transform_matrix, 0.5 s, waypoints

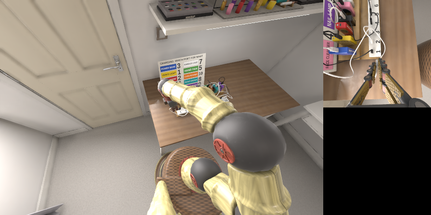R 446 96 117, 8 -28 -96, -96 -29 0, 6. Base. Camera 42 194 812, 51 0 -86, 1 -100 0
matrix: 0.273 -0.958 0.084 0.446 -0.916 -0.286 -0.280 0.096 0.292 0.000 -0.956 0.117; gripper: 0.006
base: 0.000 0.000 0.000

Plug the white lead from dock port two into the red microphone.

matrix: 0.267 -0.963 0.039 0.459 -0.952 -0.269 -0.144 0.026 0.149 0.001 -0.989 0.198; gripper: 0.000
